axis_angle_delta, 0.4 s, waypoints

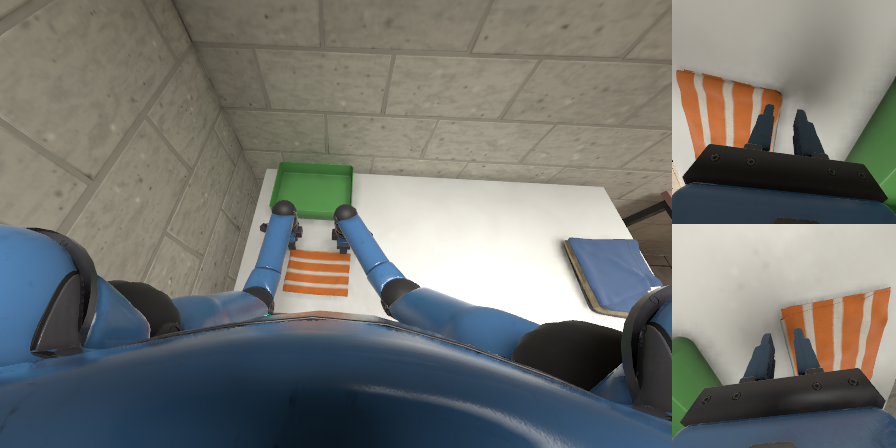R 459 6 59, -9 -1 -100, -100 -1 9, 30. L 460 213 60, -8 2 -100, 100 0 -8, 30. Base. Head 5 62. Camera 93 5 944, 47 4 -88, 9 -100 0

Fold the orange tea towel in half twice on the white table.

right position: -0.2 0.0 1.6; rotation: 0.11 -0.99 -0.01 1.9
left position: -0.3 0.0 1.5; rotation: -0.37 -0.93 -0.01 1.8
base: 0.0 0.0 0.0
